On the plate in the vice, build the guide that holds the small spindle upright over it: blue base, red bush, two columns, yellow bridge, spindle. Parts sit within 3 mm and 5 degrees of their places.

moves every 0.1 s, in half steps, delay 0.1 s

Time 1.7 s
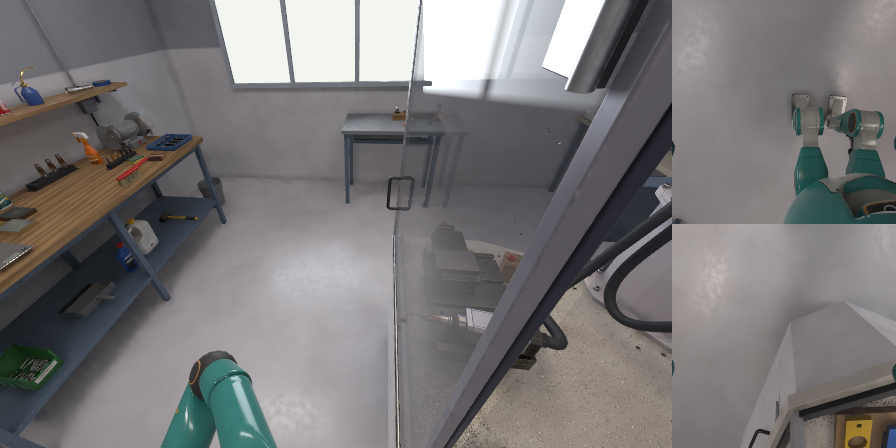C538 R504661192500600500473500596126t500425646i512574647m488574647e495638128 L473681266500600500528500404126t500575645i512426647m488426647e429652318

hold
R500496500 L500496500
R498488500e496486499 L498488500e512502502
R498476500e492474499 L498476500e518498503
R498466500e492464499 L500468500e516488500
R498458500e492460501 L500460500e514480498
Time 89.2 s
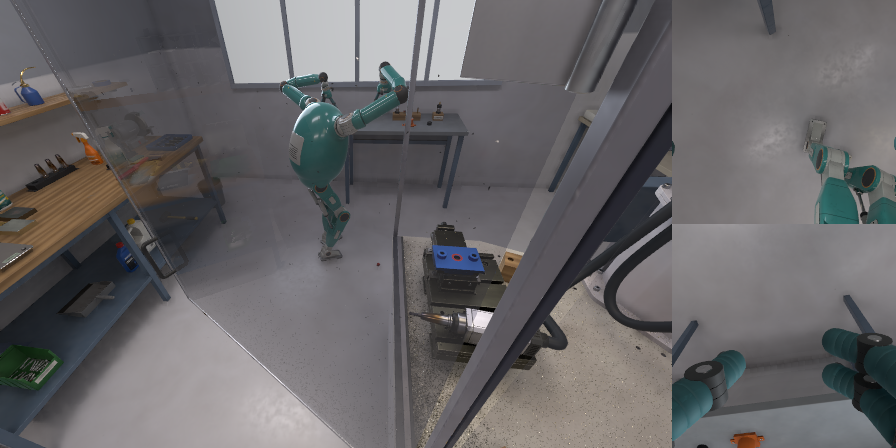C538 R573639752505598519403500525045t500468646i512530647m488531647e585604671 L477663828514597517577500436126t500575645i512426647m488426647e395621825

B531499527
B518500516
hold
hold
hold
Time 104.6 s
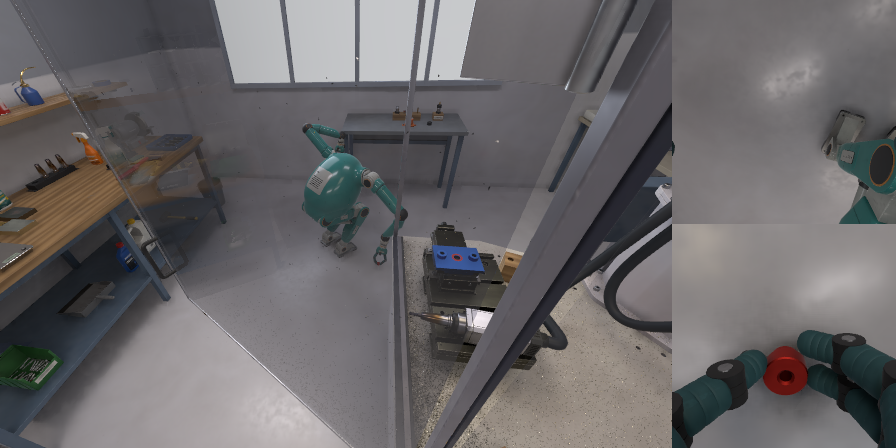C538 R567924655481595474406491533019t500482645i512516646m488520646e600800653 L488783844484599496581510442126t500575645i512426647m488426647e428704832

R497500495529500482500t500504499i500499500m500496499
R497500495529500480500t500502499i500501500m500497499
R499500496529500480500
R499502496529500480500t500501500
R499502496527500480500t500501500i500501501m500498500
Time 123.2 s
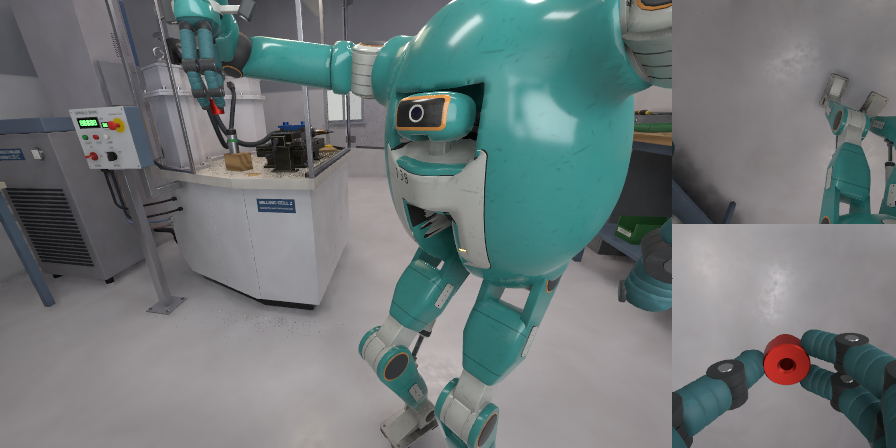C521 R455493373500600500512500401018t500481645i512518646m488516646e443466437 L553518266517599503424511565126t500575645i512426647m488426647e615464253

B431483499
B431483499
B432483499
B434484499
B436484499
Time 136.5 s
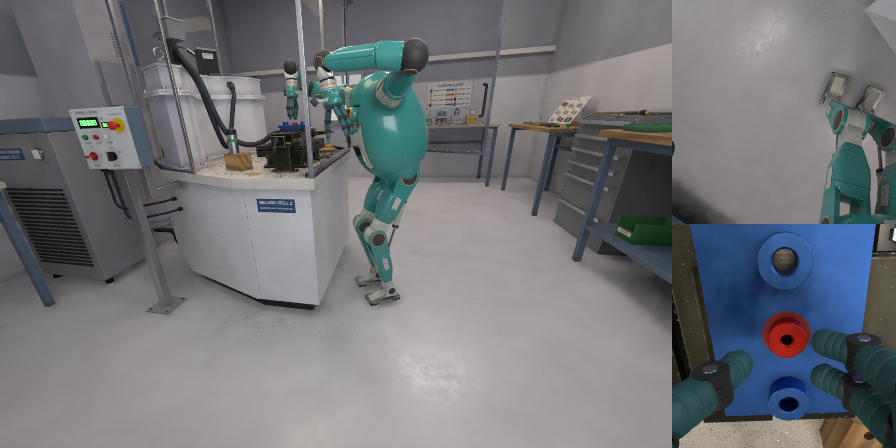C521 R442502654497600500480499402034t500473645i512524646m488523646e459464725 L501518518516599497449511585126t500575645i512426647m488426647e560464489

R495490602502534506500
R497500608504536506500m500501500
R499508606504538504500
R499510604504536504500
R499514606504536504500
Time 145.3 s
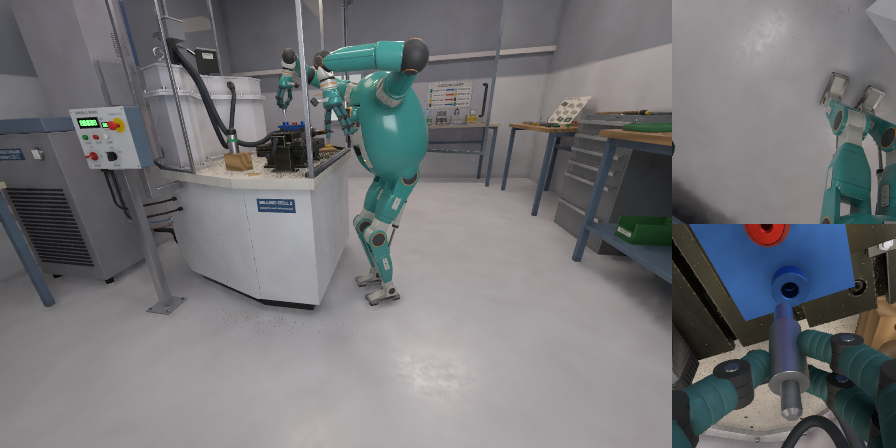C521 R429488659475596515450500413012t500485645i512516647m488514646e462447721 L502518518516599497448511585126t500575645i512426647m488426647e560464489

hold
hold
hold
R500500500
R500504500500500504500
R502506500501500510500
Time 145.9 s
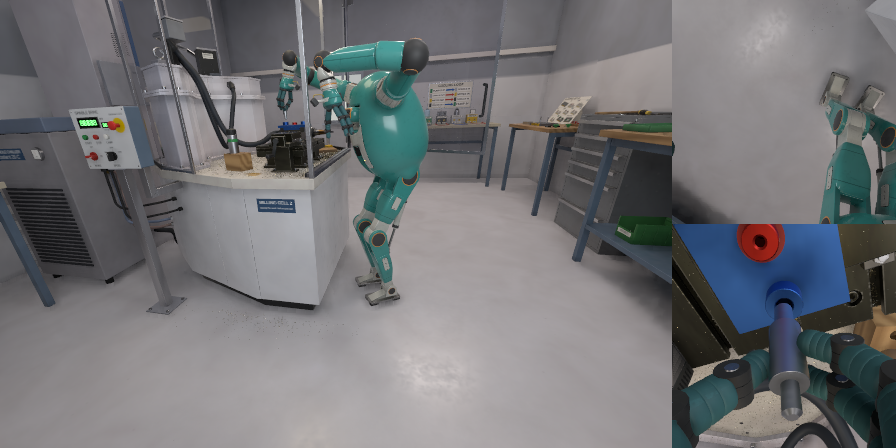C521 R431490657475596513452500413012t500485645i512516647m488514646e461447720 L502518518517599497449511585126t500575645i512426647m488426647e560464489

R502508500501500510500
R500510500501500508500
R500510502
R500510502
R500508500
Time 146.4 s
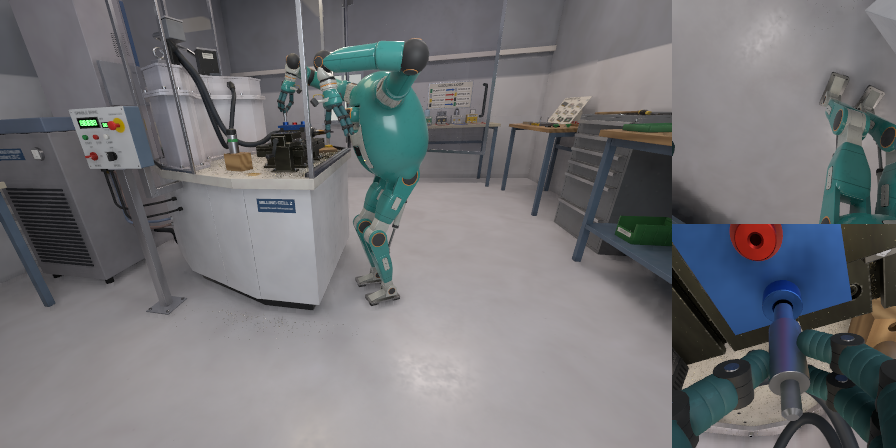C521 R431493657469594514452497413012t500485645i512516647m488514646e461448721 L502518518517599497449511585126t500575645i512426647m488426647e560464489

R500508500
R502510500
R502510500
R500508500
R500508500
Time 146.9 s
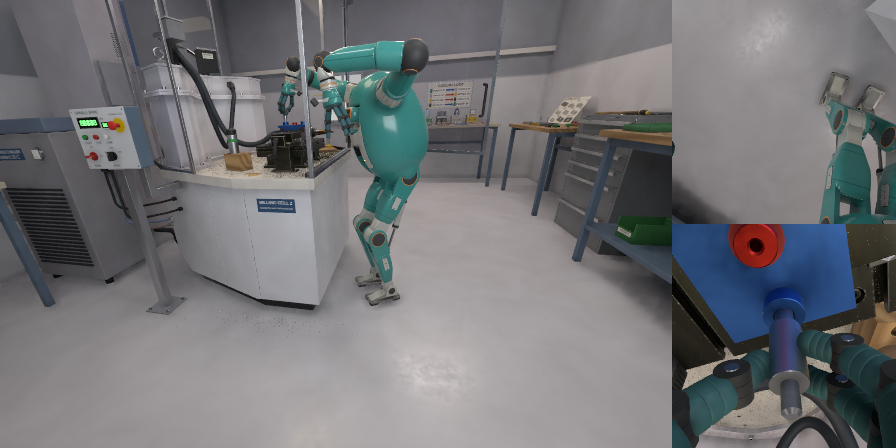C521 R431496657469594514452497412012t500485645i512516647m488514646e461449721 L502518518517599497449511585126t500575645i512426647m488426647e560464489

R500510500
R500510500
R500508500
R500508500
R500510498
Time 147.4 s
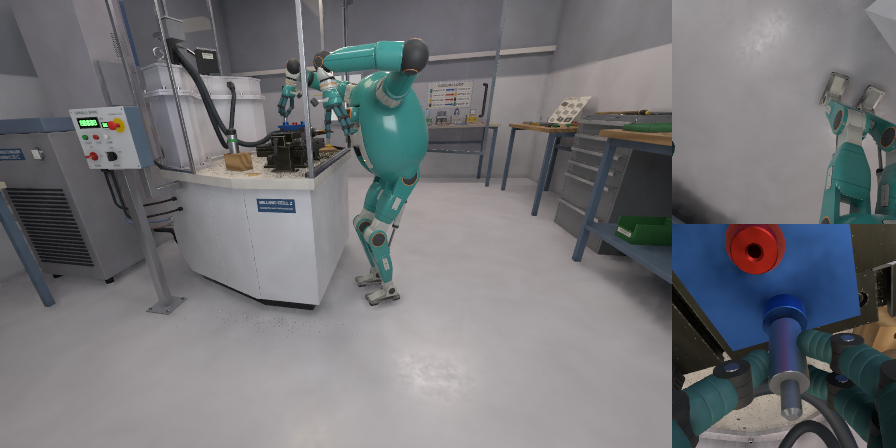C521 R431498657469594514452497412012t500485645i512516647m488514646e461450721 L502518518517599497449511585126t500575645i512426647m488426647e560464489

R500510498
hold
R502502500
hold
hold
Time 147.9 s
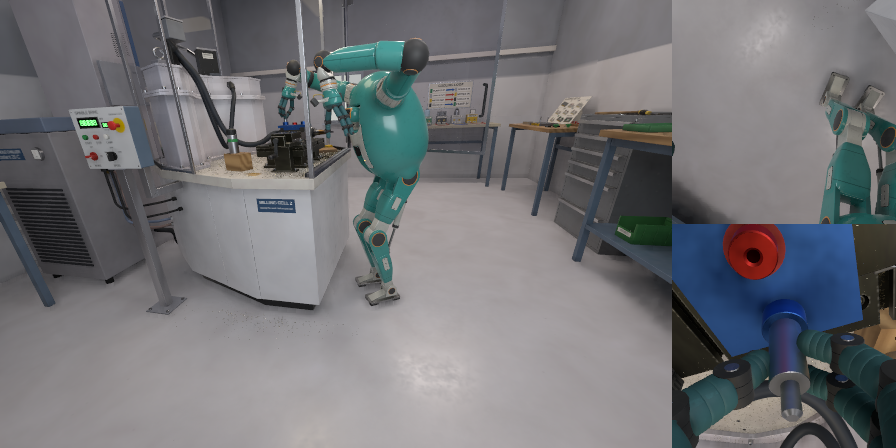C521 R431500657469594514452497413012t500485645i512516647m488514646e461451721 L502518519516599497449511585126t500575645i512426647m488426647e560464489

R500500500
hold
hold
hold
Ri500486494
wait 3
Rt500513495i500487495m500492497
Rt500506498i500494498m500496499
Rt500499500i500501500m500501500
Rt500498500i500502500m500502500
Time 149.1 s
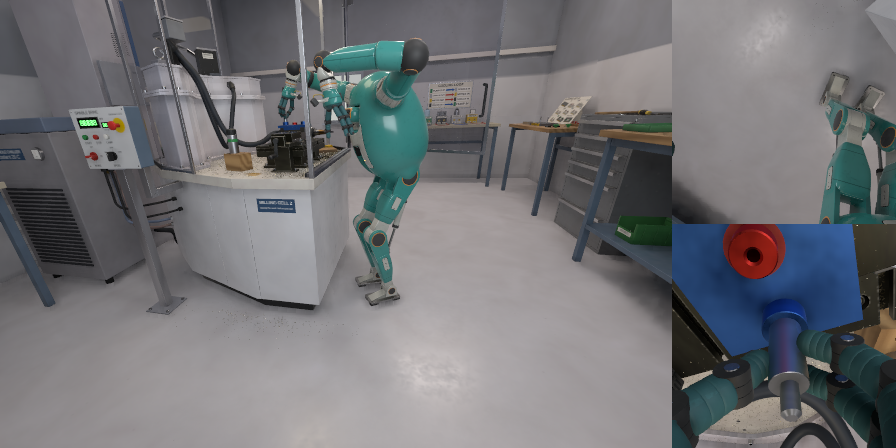C521 R431500657469594514452497413013t500485645i512516647m488514646e461451721 L502518518517599497449511585126t500575645i512426647m488426647e560464489

Rt500497500i500503500m500503500
Rt500497500i500503500m500504500
Rt500495500i500505500m500506500
Ri500503500
Ri500502500
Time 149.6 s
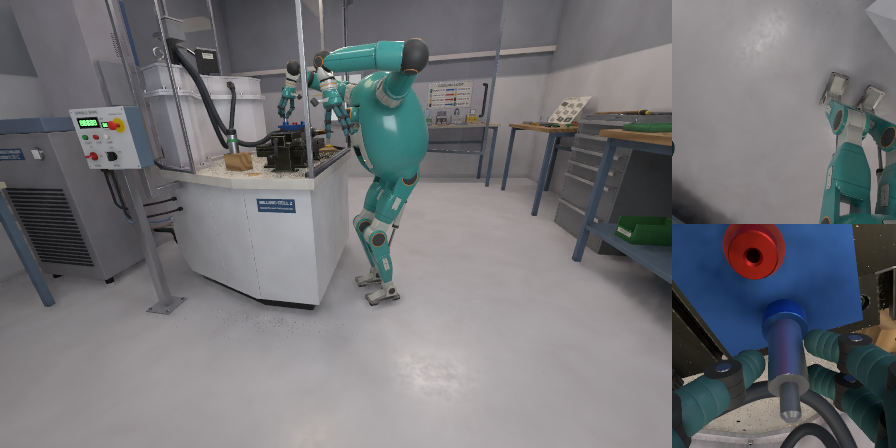C521 R431500657469594514452497412022t500480645i512520647m488518646e461451721 L502518518517599497449511585126t500575645i512426647m488426647e560464489

hold
Rt500499500
R500480500
R500452500t500499500i500501500m500501500
R497432512500506500500t500496500i500504500m500504500
R492428528500512500500i500504500m500504500
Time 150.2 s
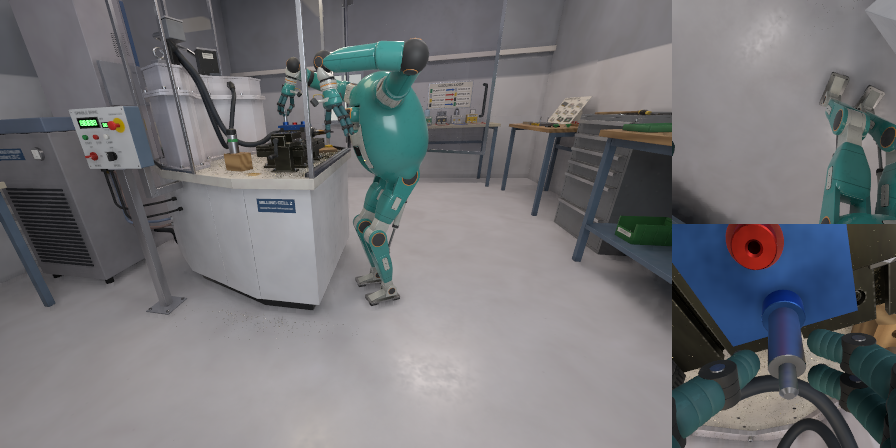C521 R431495657469594514452497413028t500477645i512522647m488522646e461449721 L502518518517599497449511585126t500575645i512426647m488426647e560464489

R490448555500520500500
R492480586500528500500
R497504604502532500500
R503514606502530500500
R503516602502528498500e556506562
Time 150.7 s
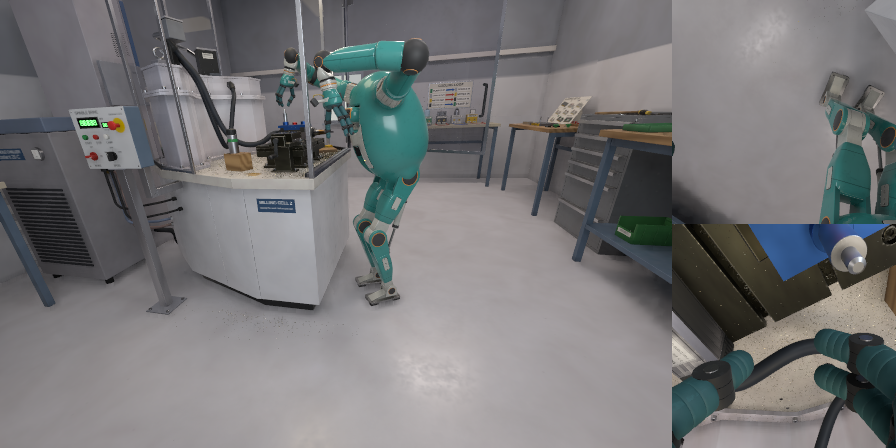C521 R429485675472594520435497424035t500473645i512526647m488526646e469448731 L502518518517599498449511585126t500575645i512426647m488426647e560464489

R505518603500528498500
R505522603500528500500
R505524605502526500500
R507524603502526500500
R507524603500526500500
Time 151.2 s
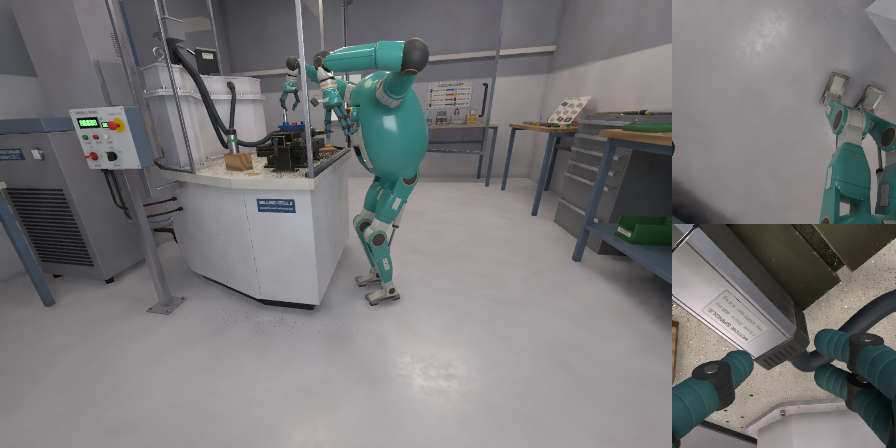C521 R431490703479594527417498444035t500473645i512526647m488526646e485451746 L502518518516599498448511585126t500575645i512426647m488426647e560464489

R507526601500526498500
R507526603502524498500
R507528601502524500500
R509528603500524500500
R509528601500524500500
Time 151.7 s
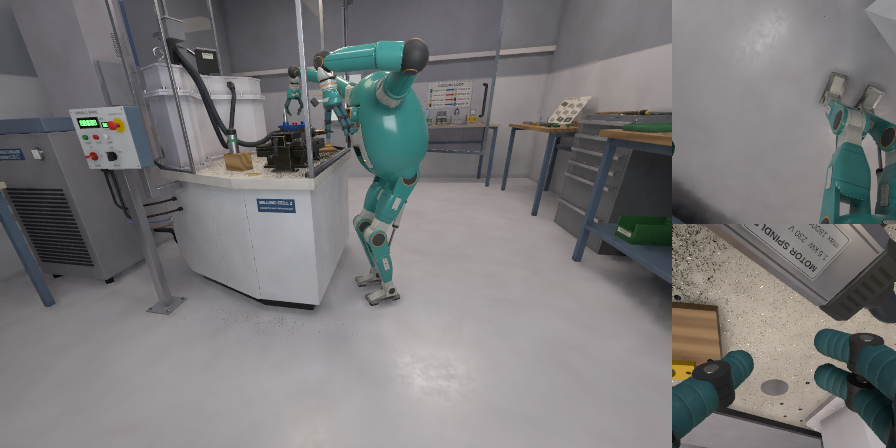C521 R433497731487594532406499465035t500473645i512526647m488526646e501453755 L502518518516599498448511585126t500575645i512426647m488426647e560464489

R509528601502524500500
R509530603502522500500e531508510
R510532599500522500500
R509532601500522500500
R509532601502522500500
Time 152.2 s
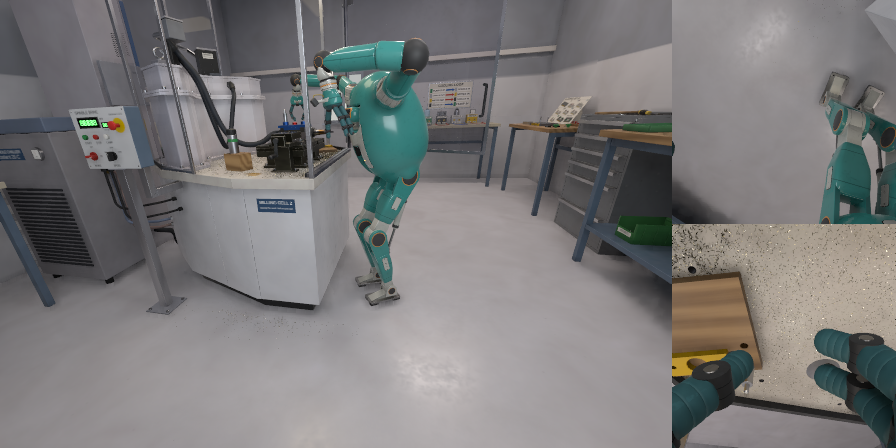C521 R436506759495594533401499487035t500473645i512526647m488526646e511454758 L502518518516599498449511585126t500575645i512426647m488426647e560464489

R510534599502522500500
R512534599500522500500
R512536599500522500500
R512538599502522500500
R510540597502522500500
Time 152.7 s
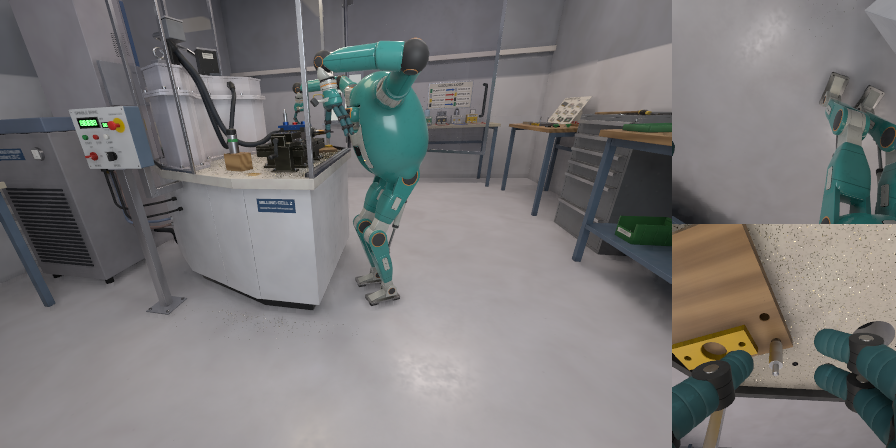C521 R439515787503594533400500508035t500473645i512526647m488526646e511454758 L502518518516599497449511585126t500575645i512426647m488426647e560464489

R512540595502522500500
R512546593500520500500
R512550591500520500500
R511550573502516500500
R509550545502510500500
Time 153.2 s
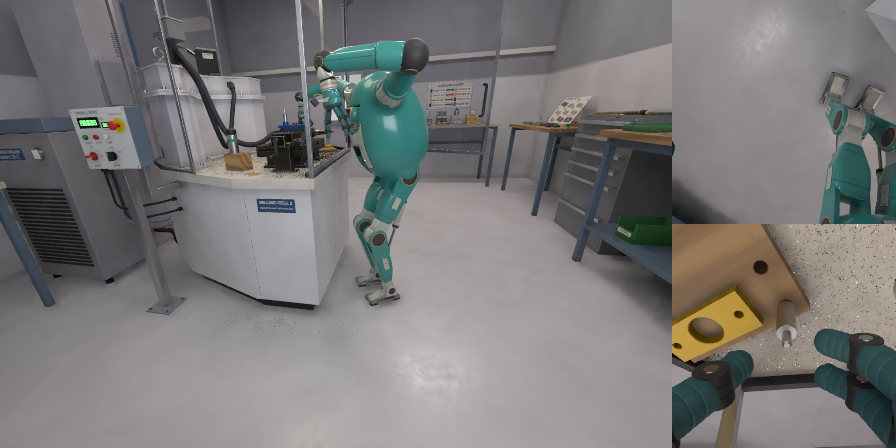C521 R443526810510594532404501526035t500473645i512526647m488526646e499458756 L502518518516599497449511585126t500575645i512426647m488426647e560464489

R507536520
R502516506
hold
hold
hold
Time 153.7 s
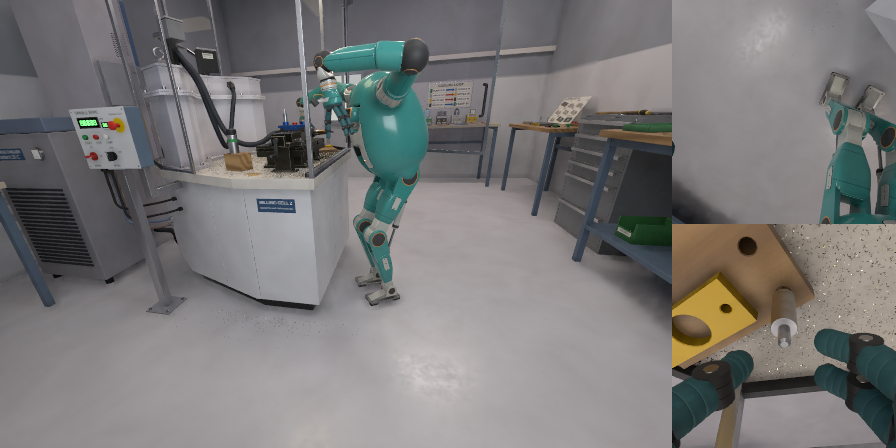C521 R444535819512594532405501533035t500473645i512526647m488526646e494462755 L502518518516599497449511585126t500575645i512426647m488426647e560464489

hold
R507532511500502502500
R513562521
R511566521
R505550512
R504538506e482518493 Le500500500
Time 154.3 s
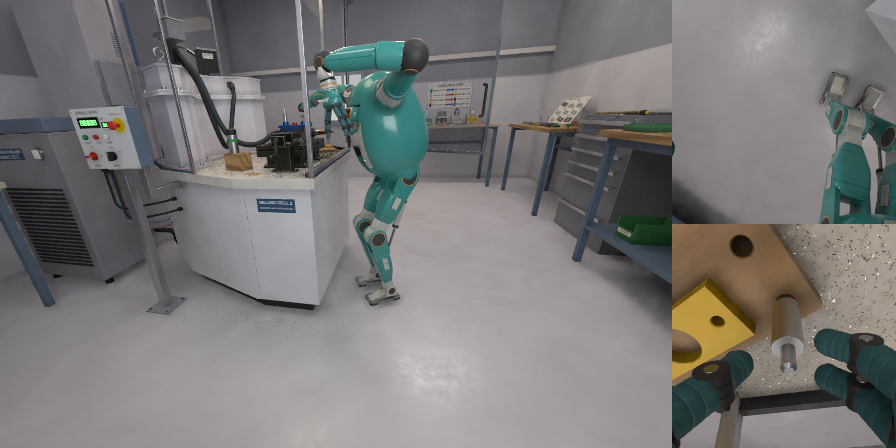C521 R446543822511594532406500533035t500473645i512526647m488526646e491467754 L502518518516599498449511585126t500575645i512426647m488426647e560464489

R500528502
R498516498
hold
R500500500
Rt500504500i500495500m500496500
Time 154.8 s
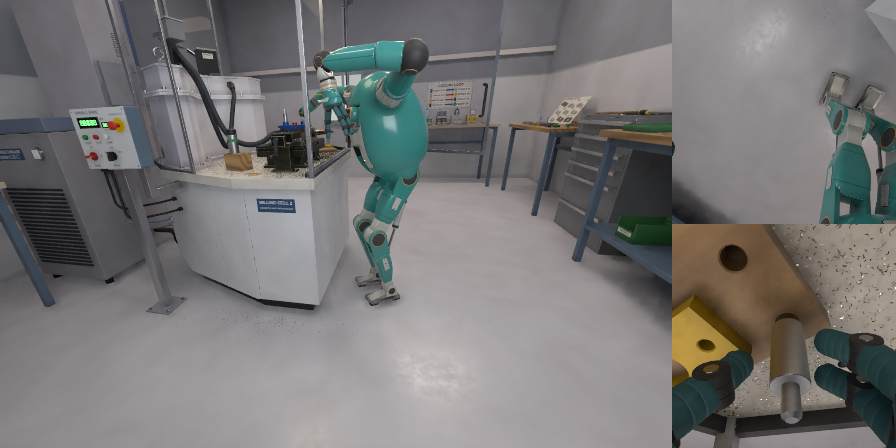C521 R447551823511594532406500533035t500473645i512526647m488526646e488470753 L502518518516599497449511585126t500575645i512426647m488426647e560464489

Rt500512500i500488500m500488500
Rt500512500i500488500
Ri500492500
Rt500503499i500497499m500498499
Rt500506497i500494497m500496498
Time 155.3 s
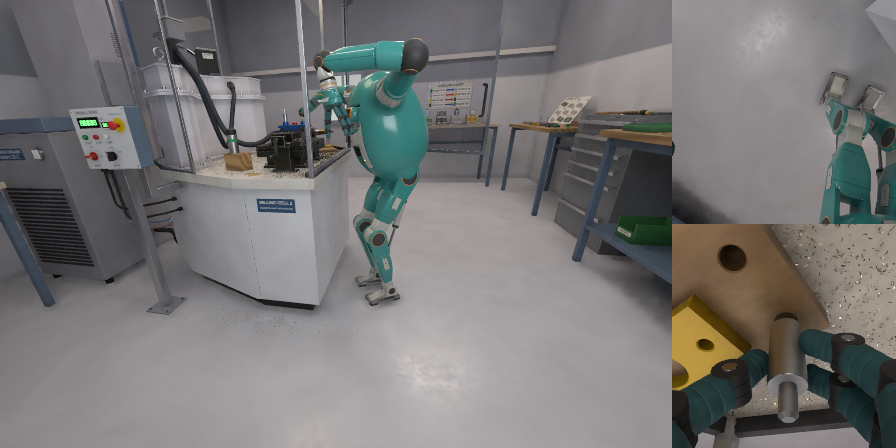C521 R446551823511594532406500533015t500483646i512517648m488515647e488470753 L502518518517599497449511585126t500575645i512426647m488426647e560464489

Rt500511495i500490496m500493497
Ri500490496
Rt500512495i500488496m500492497
hold
hold
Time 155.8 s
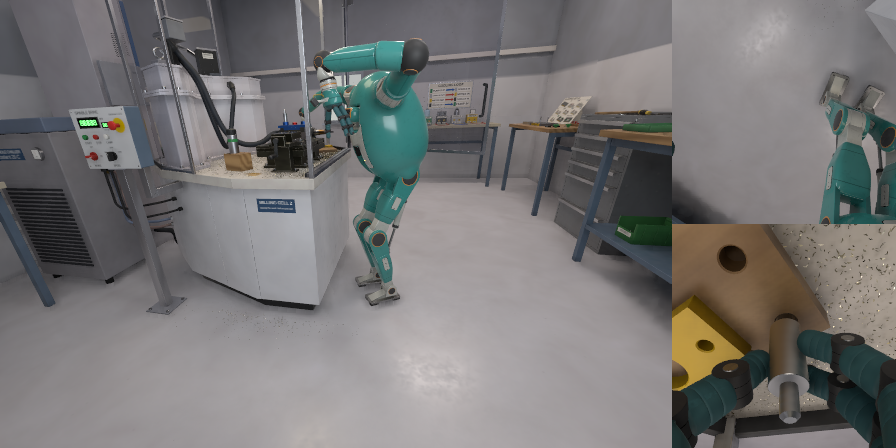C521 R446551823511594532406500533013t500485645i512516647m488514646e488470753 L502518518517599497449511585126t500575645i512426647m488426647e560464489

R500480500t500509497i500491497m500495499
R496460498
R479446481
R457442459500498500500t500510496i500490497m500494498
R444442442500496500500t500511495i500489496m500492497
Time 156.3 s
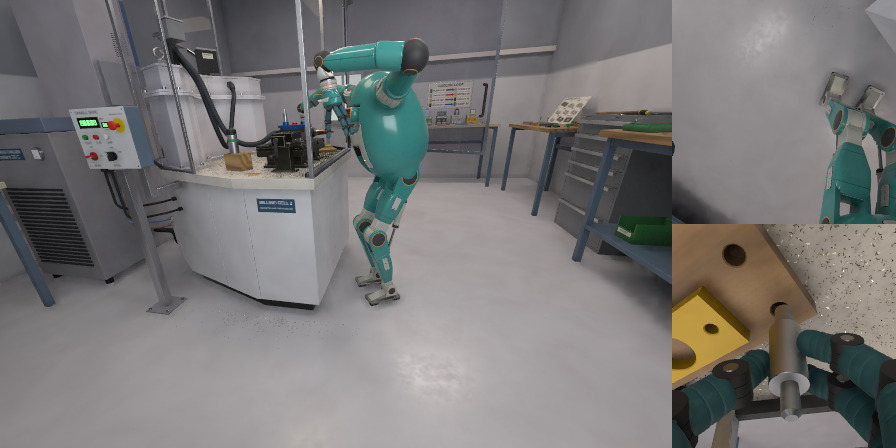C521 R443543820511594532406500533013t500485645i512516647m488514646e489466754 L502518519517599497449511585126t500575645i512426647m488426647e560464489

R442444432500494500500t500513494i500488495m500491496
R447446424500492500500
R453448421500492500500i500487495
R459450415500492500500
R466448412498490500500
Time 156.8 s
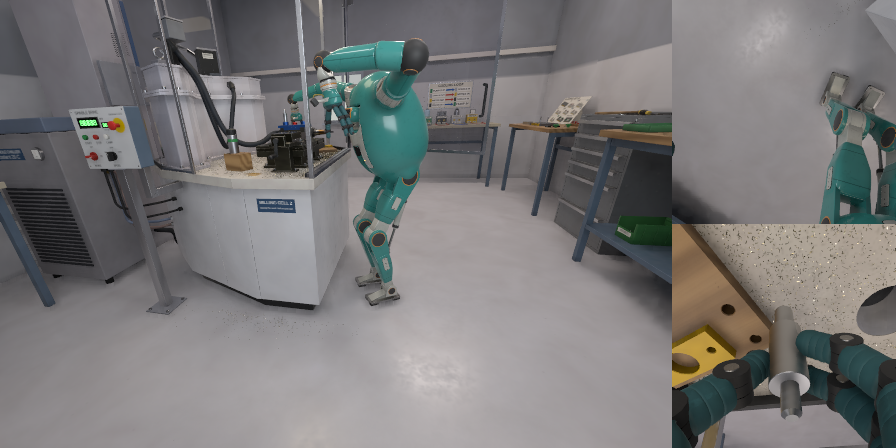C521 R429528800509594533404499527012t500485645i512515646m488514646e491460753 L502518519517599497449511585126t500575645i512426647m488426647e560464489

R472450410498488500500
R478452406498488500500
R484454405498488500500
R490454403498488500500
R494456403498488500500
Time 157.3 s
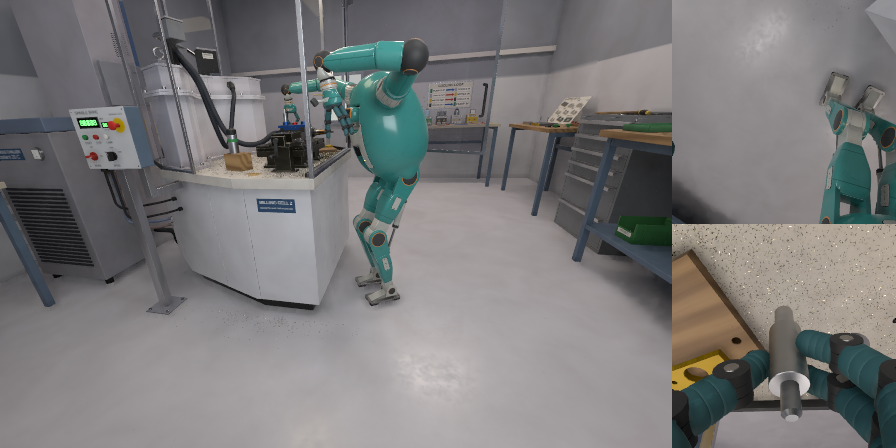C521 R422515775505594533401499516012t500485645i512515646m488514646e494456753 L502518518517599497449511585126t500575645i512426647m488426647e560464489

R498458402498486500500
R503460400498484500500
R507462400498484498500
R511462400498484498500
R515464401498484500500
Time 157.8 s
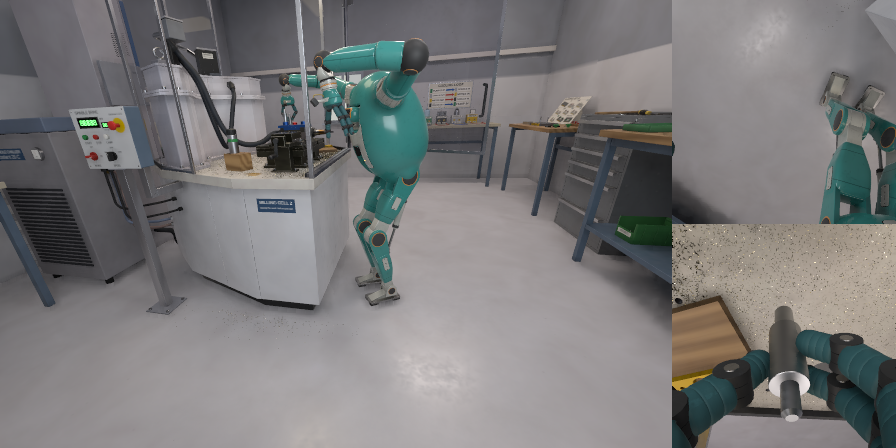C521 R423504748500595532400499502012t500485645i512515646m488514646e493454752 L502518518517599497449511585126t500575645i512426647m488426647e560464489

R519466401498484500500
R521466401498484498500e483484485
R523468401498482498500e479480481
R525470399498482500500
R529472402498482498500
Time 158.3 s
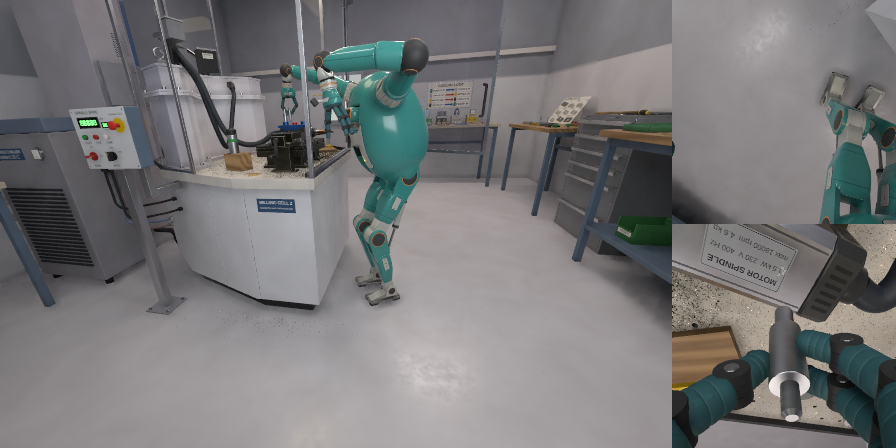C521 R428495721495595531401499485012t500485645i512515646m488514646e489451749 L502518518517599497449511585126t500575645i512426647m488426647e560464489

R531472402498482498500
R532474402498482500500
R534476402498480500500
R536478402498480498500
R536480402498480498500
